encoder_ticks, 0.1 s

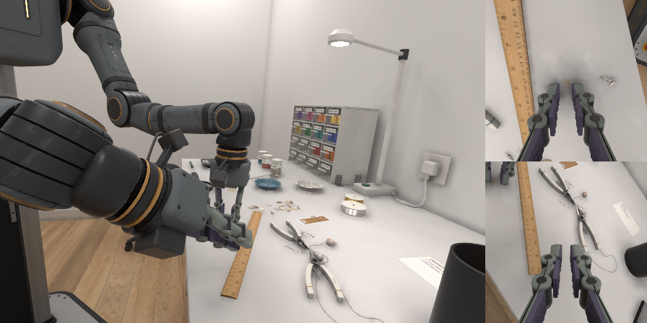R joints 46 -10 33 49 -62 60, 670 66 96, 26 78 -57, 87 8 49, 10. L joints 27 0 69 0 -97 -69, 554 222 19, -2 1 -100, -93 -36 1, 16. Torso joints 724. Camera 822 -195 272, -48 85 -22, 86 51 7
2573,1930,2422,2602,1344,2731,10,2357,2053,2829,2047,947,1262,16,724

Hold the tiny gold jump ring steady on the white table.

2577,1930,2416,2603,1346,2730,10,2356,2053,2821,2048,955,1262,0,724
